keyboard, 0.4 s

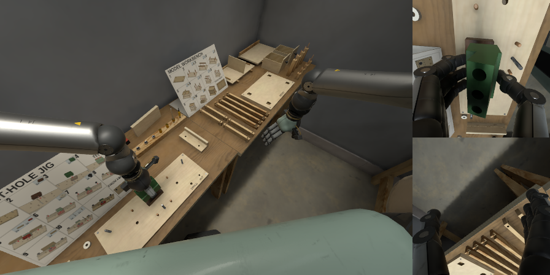R 354 612 451, 0 100 0, -99 0 -16, 126, tips 0 -75 145, 23 74 147, 0 74 147, -23 74 147. L -233 624 209, 0 100 0, 76 0 -65, 38, tips 0 29 144, 23 -27 146, 0 -27 147, -23 -27 147. Base. Head -9 53. Camera 734, 0 80 59, 100 0 0

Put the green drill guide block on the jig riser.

L> d1 f1 s1 x15
